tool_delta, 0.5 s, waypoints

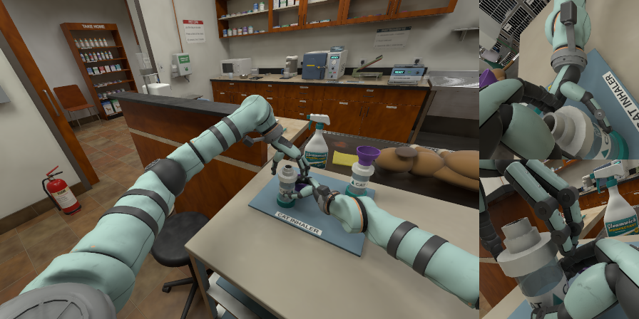R 123 390 467, -84 38 39, 40 -6 92, 40, tips 13 11 105, 18 64 105, 5 63 104. L 118 335 466, -1 100 0, -92 -1 38, 70, tips 12 3 104, 17 -80 106, 3 -79 105. Base. Camera 451, -4 51 86, 100 7 0

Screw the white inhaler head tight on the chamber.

R499499501500500500486t498526494i499484497m500493498 L501502500501500375499t500500500i500500500m499500500 B500500500
